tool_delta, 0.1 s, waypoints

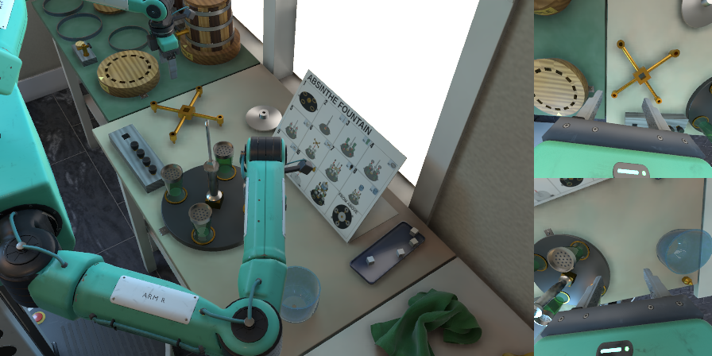R 6 1002 744, 0 100 0, 47 0 -88, 74. L -279 1003 1291, 0 100 0, 46 0 -89, 74. Base. Camera 1174, 1 76 65, 100 -1 0

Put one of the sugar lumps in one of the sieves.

R500499500500500500500 L500499500 B513470519
